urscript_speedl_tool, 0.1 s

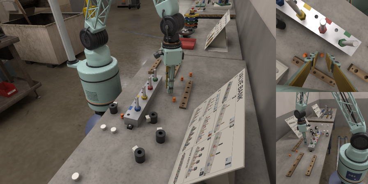R 139 539 774, 0 100 0, -4 0 100, 37. Base. Camera 582, -4 59 81, 100 7 0

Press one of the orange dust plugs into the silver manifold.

speedl(in_tool([-0.003, 0.002, 0.011, 0.00, 0.00, 0.00]), a=5)
rq_move(202)
set_base([0.000, 0.000, 0.00])
